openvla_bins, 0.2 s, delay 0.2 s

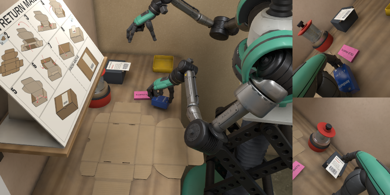R -19 -274 1299, 0 78 62, -100 5 -6, 96, tips 15 -12 123, 23 106 124, 6 106 125, -10 40 66, -21 39 60. L 69 2 1257, -3 79 62, 92 27 -30, 70, tips 15 -5 125, 24 -91 125, 5 -91 125, -10 -43 56, -22 -42 51. Base. Camera 839, 0 -78 -62

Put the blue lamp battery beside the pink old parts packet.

128 128 128 128 128 128 255 128 128 128 128 128 128 128 128 128 128 128 128 128 128 128 128 130 129 128 128 128 148 128 128 128 128 128 128 128 128 128 128 128 128 128 128 128 128 128 128
